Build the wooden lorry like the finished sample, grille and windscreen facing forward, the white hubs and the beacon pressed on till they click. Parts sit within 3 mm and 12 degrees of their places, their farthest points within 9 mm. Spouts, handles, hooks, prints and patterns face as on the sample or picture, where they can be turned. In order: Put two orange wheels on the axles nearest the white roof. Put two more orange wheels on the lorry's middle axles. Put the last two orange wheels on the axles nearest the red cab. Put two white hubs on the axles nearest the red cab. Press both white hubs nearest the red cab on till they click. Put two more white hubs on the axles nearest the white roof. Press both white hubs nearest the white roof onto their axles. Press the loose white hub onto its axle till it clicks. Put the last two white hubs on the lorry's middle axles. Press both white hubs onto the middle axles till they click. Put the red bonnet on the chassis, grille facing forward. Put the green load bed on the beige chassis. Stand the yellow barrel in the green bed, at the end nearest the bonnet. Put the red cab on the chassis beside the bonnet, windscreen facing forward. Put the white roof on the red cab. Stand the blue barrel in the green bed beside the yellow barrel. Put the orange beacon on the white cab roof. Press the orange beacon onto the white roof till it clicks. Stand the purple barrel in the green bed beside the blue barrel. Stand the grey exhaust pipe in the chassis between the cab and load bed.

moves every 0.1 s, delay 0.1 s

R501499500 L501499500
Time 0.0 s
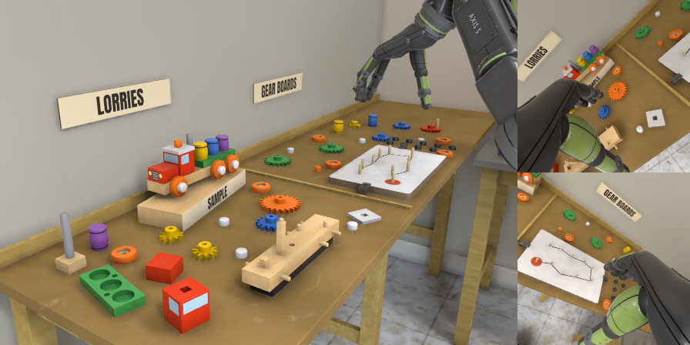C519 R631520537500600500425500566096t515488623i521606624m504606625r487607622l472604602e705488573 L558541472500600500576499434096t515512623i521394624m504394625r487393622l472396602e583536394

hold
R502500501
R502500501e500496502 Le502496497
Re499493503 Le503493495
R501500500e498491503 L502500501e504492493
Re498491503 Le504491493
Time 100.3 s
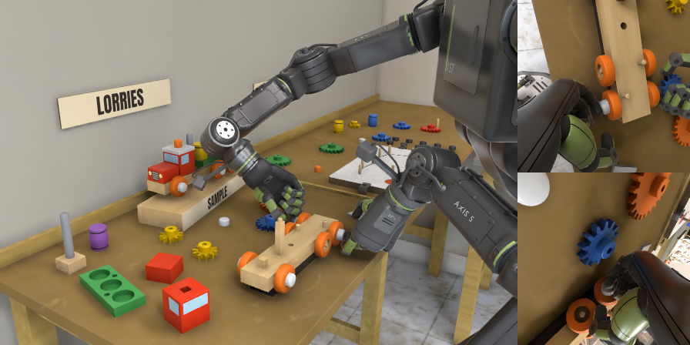C519 R512600464548548427557547568013t517526606i519564604m506544574r490540566l478539560e526536529 L539600460480545587543424549014t517475606i517433606m506457574r490459563l478461559e587577363

R512501491i498505504 L489499506501501502500r500500502e495503507
R514501491i497508506 L488498507501501502500i500498502e492503506
R514501491i497510507 L489498508r500501501
R514501491i496513509 L489496507i499497504
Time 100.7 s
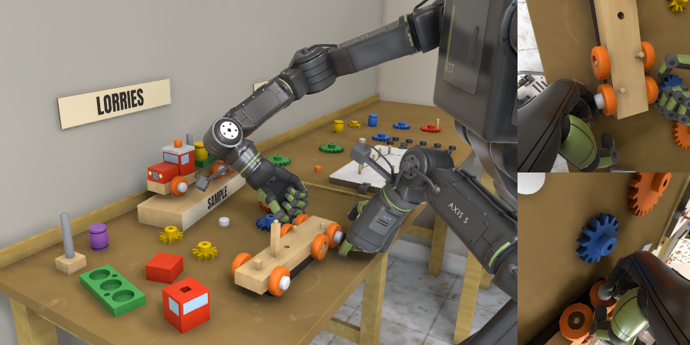C519 R513601464548549427556547568011t517526606i519559601m506544574r490540566l478539560e526536530 L538601461481546587541424549014t517474606i518433605m506457574r490459565l478461559e587578365

Ri495516510 Lr500500501
Ri495518511 Li499496505
R513502490i494521512
Ri494523512 Li499496506
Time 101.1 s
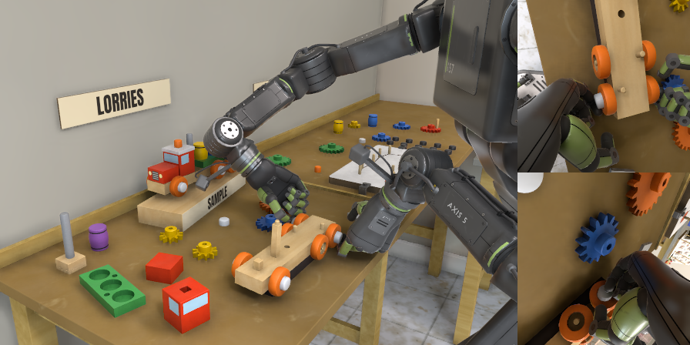C519 R513601464548549427556547568011t517526606i519559601m506544574r490540566l478539560e526536530 L538602461480546587541423550015t517475606i517433605m506457574r490460566l478461559e587578365

Ri494524512
R513501491i494525512 L490494505i499495506
R507500496i494525511 L496493501
R501499500i494524510 L502491497i499494506
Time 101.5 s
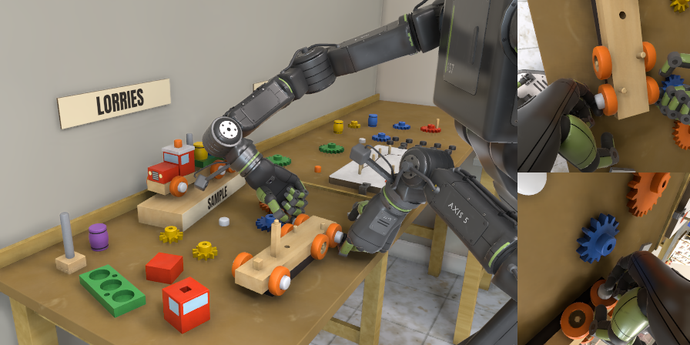C519 R512600464549548427556547568015t517526606i517567606m506544574r490540566l478539560e526536529 L538601460480545587541423549015t517475606i517432608m506457574r490460566l478461559e588578365

R498499501i495520506 L505493496
R497499502i498506502 L506497496
R494499505i500494499 L508498495i500500499
R492499506i502485496 L509499495i501502497e510497494
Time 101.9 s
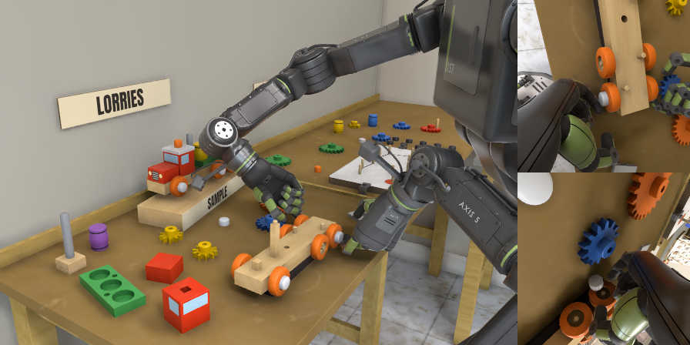C519 R510600465549547427557546568023t517526606i515582612m506544574r490540566l478539560e526536528 L541599458480544587544424548017t517475606i516428612m506457574r490460566l478461559e590577362

Ri502487496 L506500497i501504496e509498497
Ri501491497 Le503500499
R501499501
Ri500498499 L501499500
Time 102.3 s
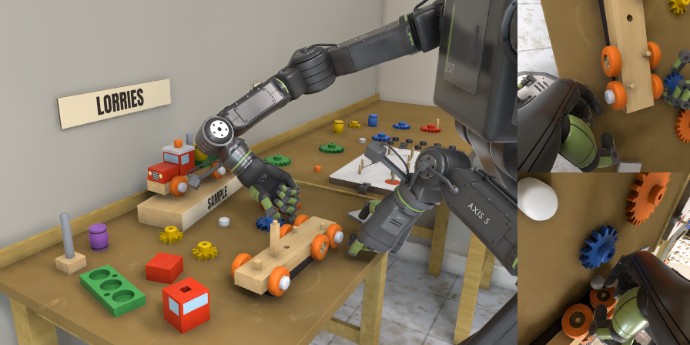C519 R509600466549547427557546568015t517526606i517569608m506544574r490540566l478539560e525536528 L542599458480544587544424548015t517475606i517431608m506457574r490460566l478461559e592576361

hold
L501499500
R499495501t500498500i500501500 L498498494
R497488503500499500500 L494496484
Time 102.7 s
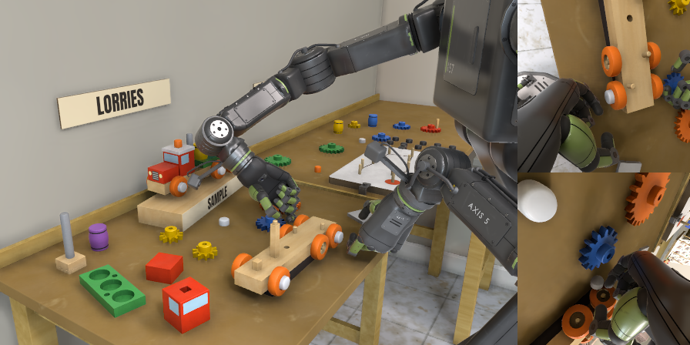C519 R508599466549547427557546568016t517526606i517568608m506544574r490540566l478539560e525535528 L542599457480544587544424548015t517475606i517432608m506457574r490460566l478461559e592576360

R496486502503492502500 L490495476
R497490499507482506500 L488494471
R498493496510476508500 L487493469e490476467
R499495496510475509500 L487493468e490473467
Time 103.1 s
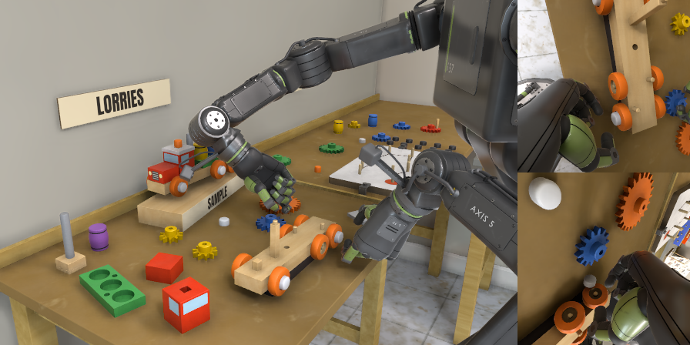C519 R507595467560557444536543583017t517524606i517569608m506544574r490540566l478539560e522530521 L537597445480544587544424548015t517475606i517432608m506457574r490460566l478461559e589568348

R500495497508474511500 L487494469e492471469
R501494498507474512500 L487494470
R502494498506474512500e494483484 L487493470
R502495498504474512500e495482488 L487493470
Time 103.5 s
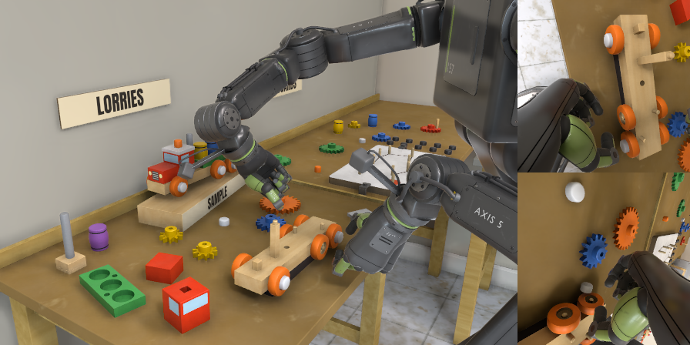C519 R507594467565572476494536593017t517524606i517569608m506544574r490540566l478539560e519523513 L530594431480544588544424548015t517475606i517432608m506457574r490460566l478461559e587554335

R502495498502474513500 L487494471
R503495498501474513500 L488494472
R503494499500474513500 L492495480
R503494500498474513500 L497497491
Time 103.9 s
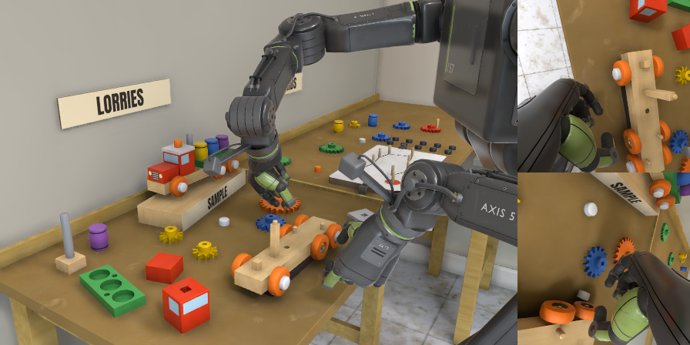C519 R507592466554584502452528583017t517524606i517569608m506544574r490540566l478539560e518516512 L525592419481544588544424548015t517475606i517432608m506457574r490460566l478461559e585540326

R504495501496475512500
R505495501495475512500e500485512
R504494501493474511500e500482512
R505495501492474510500e502486517
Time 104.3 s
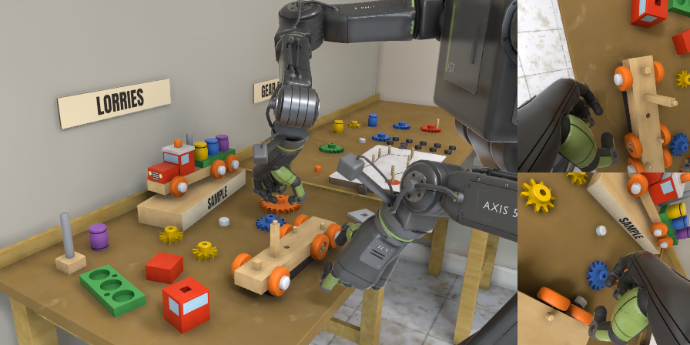C519 R508591467534593513419522555017t517524606i517569608m506544574r490540566l478539560e517509517 L525592419480544588544424548015t517475606i517432608m506457574r490460566l478461559e585539326

R506496502492474509500e503491520
R505495502490474509500e504490524 L500498501
R506498504490475507500e506494529
R506497504489475506500e509493533
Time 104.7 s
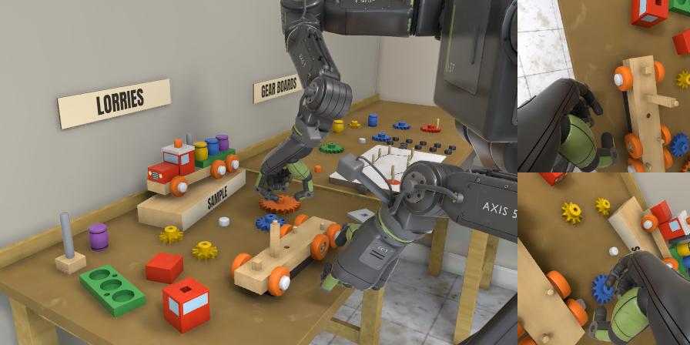C519 R509589467516598510402515517017t517524606i517569608m506544574r490540566l478539560e519505528 L525592418480544588544424548015t517475606i517432608m506457574r490460566l478461559e585538326

R506500504488474505500
R505502504488474504500
R504502503487474503500
R504505503487474501500e519500537
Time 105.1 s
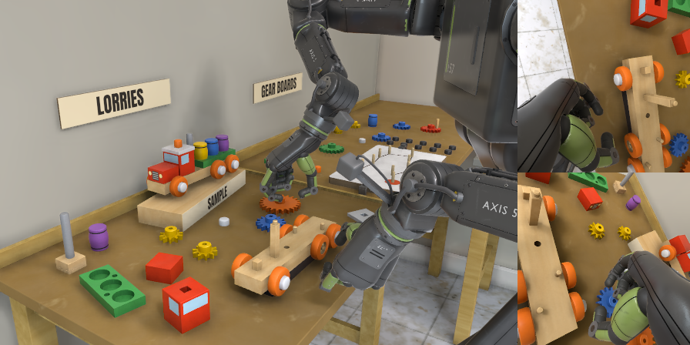C519 R510591468509600497404508475017t517524606i517569608m506544574r490540566l478539560e526505544 L525592419480544588544424548015t517475606i517432608m506457574r490460566l478461559e585539326

R502506503487474500500e518498530
R501507503487474499500e518503527
R501510503488476498500e513507519
R500515502490480497500e504504506
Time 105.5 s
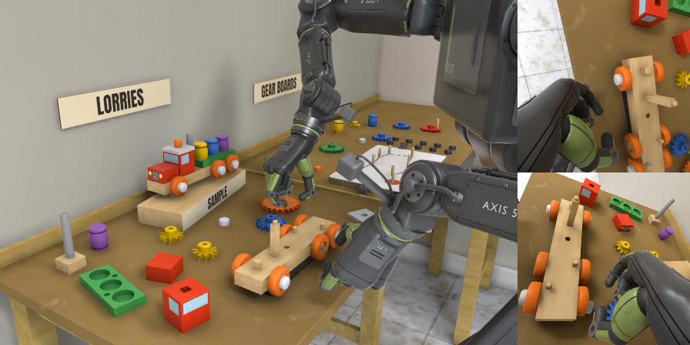C519 R511594469514598484421501439017t517524606i517569608m506544574r490540566l478539560e533506555 L525592419480544587544424548015t517475606i517432608m506457574r490460566l478461559e585539326

R500514501493486498500
R500507500497494499500
hold
R501499500500500500500
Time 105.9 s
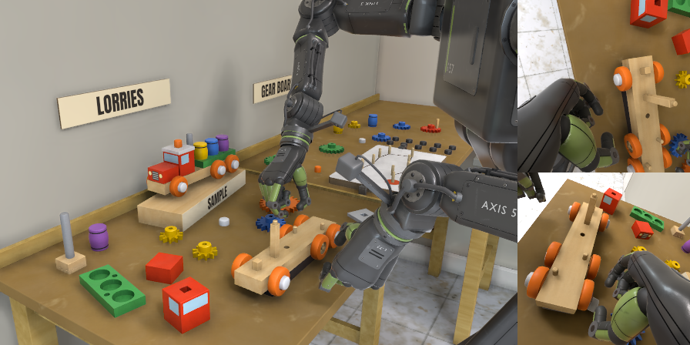C519 R511598469519596480429499429017t517524606i517569608m506544574r490540566l478539560e532506554 L525592419480544587544424548015t517475606i517432608m506457574r490460566l478461559e585539326

hold
hold
hold
R501512501
R501524501500500501500
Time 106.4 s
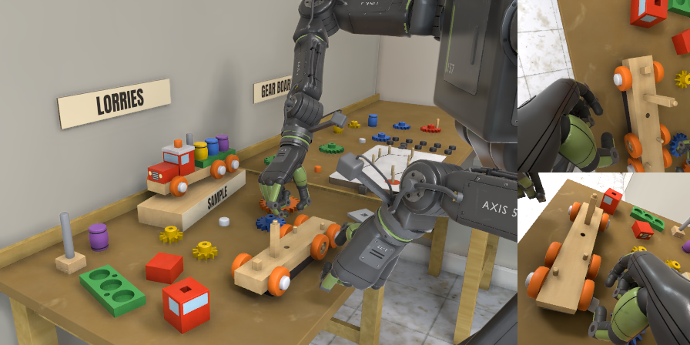C519 R511600469519596481429499429017t517524606i517569608m506544574r490540566l478539560e532508554 L525592419480544587544424548015t517475606i517432608m506457574r490460566l478461559e585539326

R502523501
R501515501
R501507500
hold
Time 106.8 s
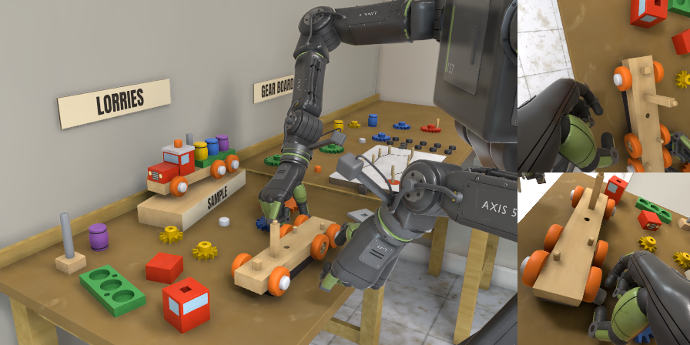C519 R511608469518596481429499429017t517524606i517569608m506544574r490540566l478539560e533516554 L525592419480544587544424548015t517475606i517432608m506457574r490460566l478461559e585539326

hold
R501499501
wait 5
Rt501505500i501495500
hold
Ri500495500
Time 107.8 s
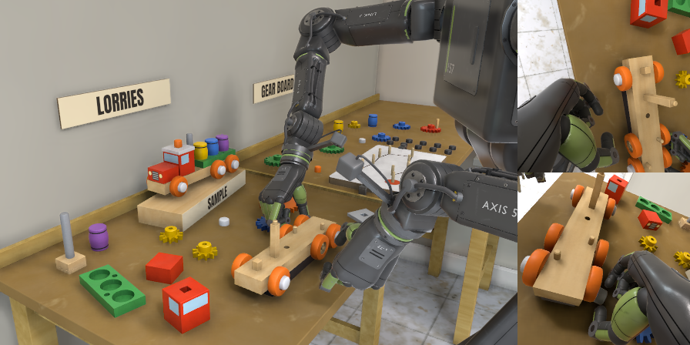C519 R511608469518596481429499429014t517527606i518567608m506544574r490540566l478539560e533516554 L525592419480544587544424548015t517475606i517432608m506457574r490460566l478461559e585539326

Rt500502500i500495500
Ri500495500
Rt500502500i501495500
Rt500499500i500499499
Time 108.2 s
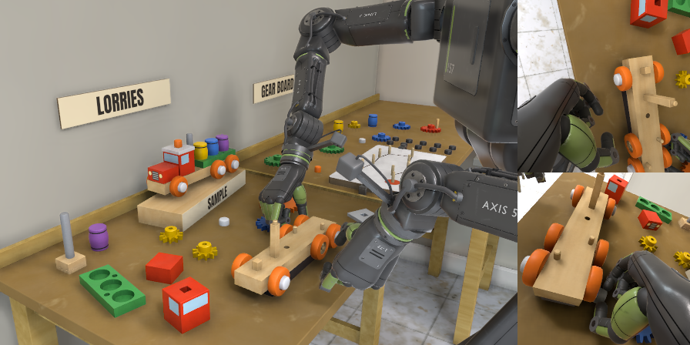C519 R511608469518596481429499429008t517529606i518561608m506544574r490540566l478539560e533516554 L525592419480544587544424548015t517475606i517432608m506457574r490460566l478461559e585539326

Rt500502499i500497498m500500499r500500499l501500499
Rt500504498i500496497m500500497r500500497l501500497
Ri501496498
Rt500504498i501494498m500500497r500500497l501500497
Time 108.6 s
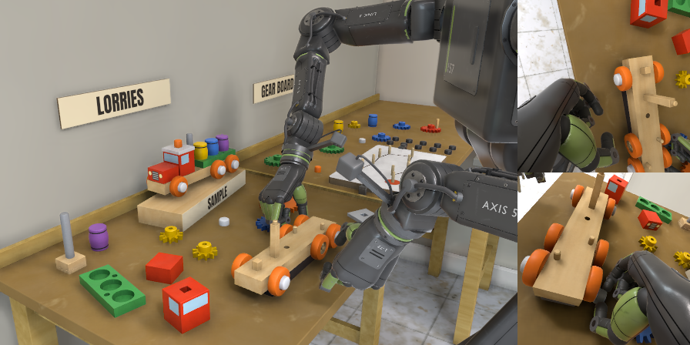C519 R511608469518596481429499429008t518530607i518562608m506544572r490540564l479539558e533516554 L525592419480544587544424548015t517475606i517432608m506457574r490460566l478461559e585539326

R501499500m500500497r500500497l501500498
R501498500m500500497l500500498
R501496501m500500497r500500497l500500498
R500493501
